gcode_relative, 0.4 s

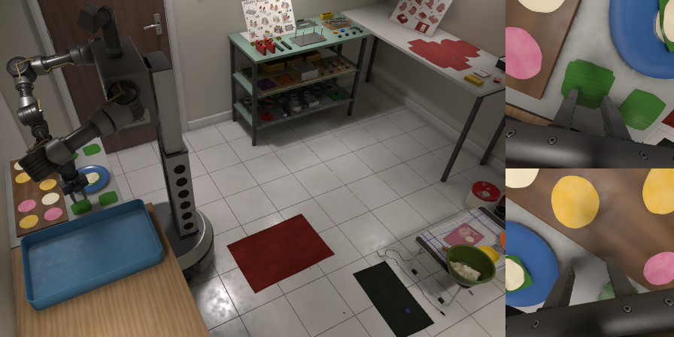R 443 -82 74, 0 0 -100, 77 -64 0, 47. L 365 194 54, 0 0 -100, -96 -29 0, 36. Base. Camera 185 1646 1376, -31 -67 -67, -91 42 1

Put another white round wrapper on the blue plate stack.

T1 G91 G1 X74.4 Y-59.2 Z-1.5
T2 G91 G1 X0.8 Y-0.1 Z1.1
